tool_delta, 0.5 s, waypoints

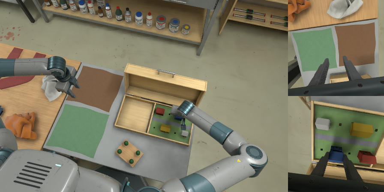R 219 1179 390, 4 98 21, -97 -1 26, 47. L -374 1011 470, 0 100 0, 25 0 97, 49. Base. Camera 1265, 0 92 40, 100 0 0

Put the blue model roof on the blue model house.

R502499511500500499495 L500500500 B500500500
